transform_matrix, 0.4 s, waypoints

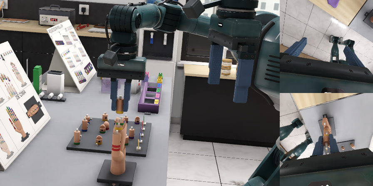R 516 39 200, 0 0 -100, 96 -27 0, 17. L 379 340 332, 0 0 -100, 0 -100 0, 110. Base. Camera 684 1033 512, -20 -94 -27, -98 19 7
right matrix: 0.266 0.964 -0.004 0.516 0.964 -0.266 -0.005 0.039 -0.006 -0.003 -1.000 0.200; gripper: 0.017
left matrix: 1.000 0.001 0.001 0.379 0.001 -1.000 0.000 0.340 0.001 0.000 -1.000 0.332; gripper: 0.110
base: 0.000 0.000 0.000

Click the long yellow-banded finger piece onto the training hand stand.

right matrix: 0.279 0.960 -0.004 0.516 0.960 -0.279 -0.004 0.037 -0.005 -0.003 -1.000 0.186; gripper: 0.000
